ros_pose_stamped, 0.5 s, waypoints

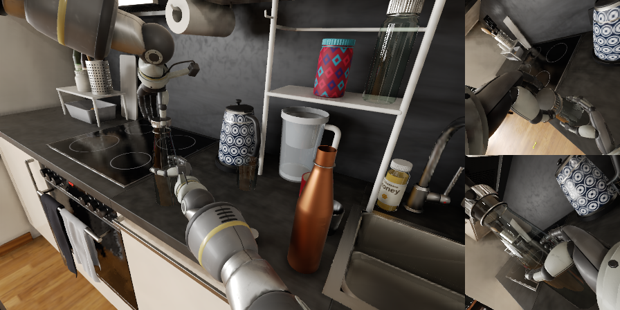R 550 391 118, -17 99 0, 99 17 2, 61, tips 15 2 104, 18 76 105, 4 75 105, -10 76 102, -23 81 90. L 551 381 250, 0 0 -100, -51 -86 0, 42, tips 12 -13 105, 18 -67 105, 3 -67 105, -10 -58 102, -23 -61 92. Camera 163 -94 433, 76 50 -43, 56 -83 3
right_pose: {position: {x: 0.5498, y: 0.3912, z: 0.1180}, orientation: {x: -0.453, y: -0.544, z: -0.461, w: 0.536}}
right_gripper: {position: 0.0607}
right_thumb: {thumb_x: 0.0151, thumb_y: 0.0023, thumb_z: 0.1043}
right_index: {index_x: 0.0185, index_y: 0.0756, index_z: 0.1052}
right_middle: {middle_x: 0.0039, middle_y: 0.0755, middle_z: 0.1054}
right_ring: {ring_x: -0.0095, ring_y: 0.0759, ring_z: 0.1022}
right_little: {little_x: -0.0230, little_y: 0.0805, little_z: 0.0896}
left_pose: {position: {x: 0.5511, y: 0.3813, z: 0.2500}, orientation: {x: 0.965, y: -0.263, z: 0.000, w: 0.001}}
left_gripper: {position: 0.0416}
left_thumb: {thumb_x: 0.0124, thumb_y: -0.0128, thumb_z: 0.1046}
left_index: {index_x: 0.0180, index_y: -0.0675, index_z: 0.1055}
left_middle: {middle_x: 0.0031, middle_y: -0.0666, middle_z: 0.1055}
left_ring: {ring_x: -0.0101, ring_y: -0.0582, ring_z: 0.1022}
left_little: {little_x: -0.0226, little_y: -0.0605, little_z: 0.0921}

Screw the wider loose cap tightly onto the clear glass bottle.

right_pose: {position: {x: 0.5501, y: 0.3909, z: 0.1122}, orientation: {x: -0.458, y: -0.540, z: -0.456, w: 0.539}}
right_gripper: {position: 0.0457}
right_thumb: {thumb_x: 0.0123, thumb_y: 0.0466, thumb_z: 0.0944}
right_index: {index_x: 0.0175, index_y: 0.0521, index_z: 0.1035}
right_middle: {middle_x: 0.0033, middle_y: 0.0637, middle_z: 0.1034}
right_ring: {ring_x: -0.0093, ring_y: 0.0690, ring_z: 0.1022}
right_little: {little_x: -0.0246, little_y: 0.0767, little_z: 0.0914}
left_pose: {position: {x: 0.5508, y: 0.3835, z: 0.2463}, orientation: {x: 0.965, y: -0.263, z: -0.003, w: -0.001}}
left_gripper: {position: 0.0268}
left_thumb: {thumb_x: 0.0151, thumb_y: -0.0457, thumb_z: 0.0946}
left_index: {index_x: 0.0165, index_y: -0.0470, index_z: 0.1013}
left_middle: {middle_x: 0.0037, middle_y: -0.0544, middle_z: 0.1024}
left_ring: {ring_x: -0.0103, ring_y: -0.0562, ring_z: 0.1017}
left_little: {little_x: -0.0226, little_y: -0.0604, little_z: 0.0921}
